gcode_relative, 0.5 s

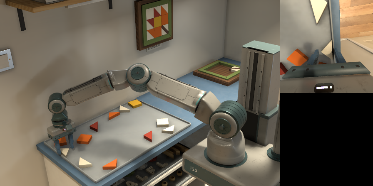R 444 -558 32, -1 1 -100, 100 -5 -1, 52. Base. Camera 1054 624 918, -60 -67 -44, -73 68 -5

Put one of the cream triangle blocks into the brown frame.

G91 G1 X-0.1 Y-0.2 Z-0.5 A0.0 B0.0 C0.0 S33.9
